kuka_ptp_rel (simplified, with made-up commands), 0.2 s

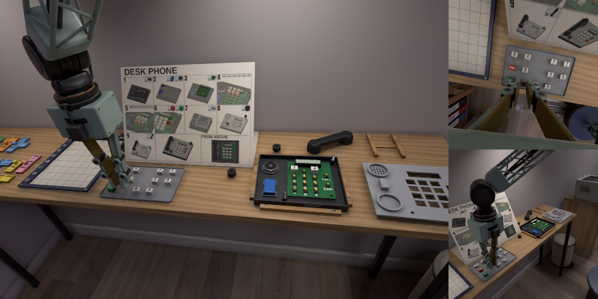R joints 31 65 60 0 55 57, 907 -525 58, 1 0 -100, -100 -4 -1, 17. Torso joints 158. Camera 480 -83 520, 21 -77 -61, -98 -18 -11

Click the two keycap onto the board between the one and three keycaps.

PTP_REL {A1 1.08, A2 -3.13, A3 4.38, A4 0.01, A5 -1.25, A6 -1.09}
GRIP(13.0)
